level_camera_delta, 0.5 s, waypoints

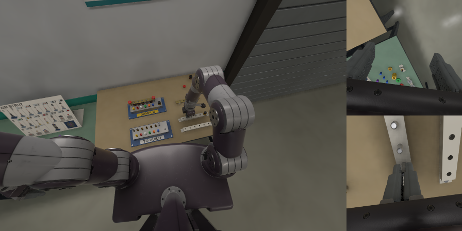R 109 812 424, 0 100 0, 23 0 -97, 7. L -491 558 6, 1 100 0, -37 1 -93, 94. Base. Camera 867, 0 89 46, 100 0 0

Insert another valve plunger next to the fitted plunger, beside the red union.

R405439470500500500493 L500500499500500500500 B500500500
